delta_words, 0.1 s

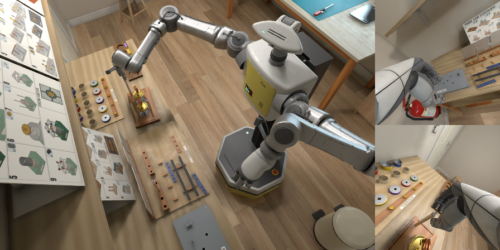R -458 1002 957, 0 100 0, -51 0 86, 26, tips 15 29 134, 26 72 135, 7 72 136, -11 43 72. L 130 806 273, 0 100 0, 76 0 65, 35, tips 14 -25 134, 26 -77 136, 7 -77 135, -11 -43 71. Base. Camera 2061, -7 85 52, 100 8 0

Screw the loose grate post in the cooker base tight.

R right 1 up 14 near 1 tipaway 0 open 1t500499500i500500500m500501500r500500500 L right 0 close 1t499500500i500501500r500500500 B500500500
